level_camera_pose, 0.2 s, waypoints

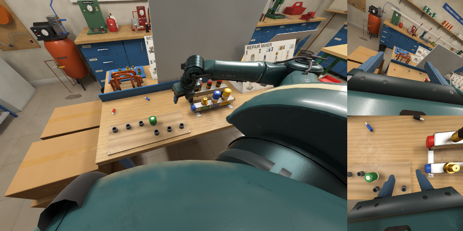R 39 388 439, -15 94 31, 90 0 44, 56. L -375 10 119, -16 23 96, 94 -25 22, 110. Base. Head -35 50. Camera 519, 0 76 65, 100 0 0
R510597360485594531590500544056 L406502280484523596594475522110 B500500500 E500500

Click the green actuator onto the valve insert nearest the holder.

R497600355481594529584500554056 E501500
